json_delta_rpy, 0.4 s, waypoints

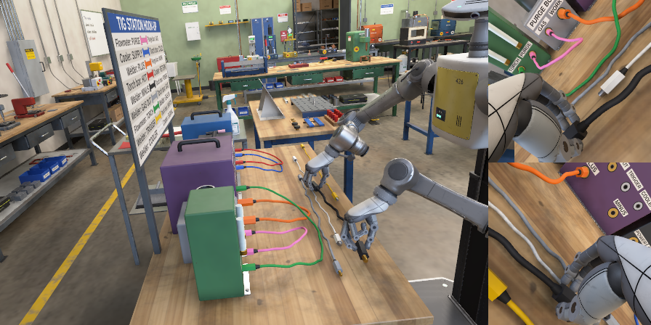R 563 -147 22, 3 -21 -98, 99 14 0, 24, tips 15 30 135, 25 72 135, 6 70 136, -11 43 72. L 549 317 48, 3 21 -98, -99 12 0, 20, tips 16 -32 133, 26 -68 135, 7 -68 135, -12 -47 60. Base. Camera 864 1138 650, -1 -93 -36, -99 5 -9

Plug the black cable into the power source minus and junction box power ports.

{"right": {"position": {"x": 2.7, "y": -0.1, "z": -1.2}, "grip": 0.07, "thumb": {"thumb_x": 1.0, "thumb_y": 9.0, "thumb_z": -1.8}, "index": {"index_x": 0.0, "index_y": -3.7, "index_z": -1.0}, "middle": {"middle_x": 0.0, "middle_y": -4.9, "middle_z": -1.7}, "ring": {"ring_x": 0.0, "ring_y": 0.0, "ring_z": -3.0}}, "left": {"position": {"x": 0.1, "y": -0.1, "z": 0.0}, "grip": 0.05, "thumb": {"thumb_x": -4.0, "thumb_y": -26.0, "thumb_z": -10.0}, "index": {"index_x": -1.9, "index_y": 12.3, "index_z": -4.1}, "middle": {"middle_x": -0.7, "middle_y": 11.6, "middle_z": -4.7}, "ring": {"ring_x": 0.5, "ring_y": 0.6, "ring_z": 0.1}}, "base": {"forward": 0.1, "left": 0.0, "turn_left": 0.0}}
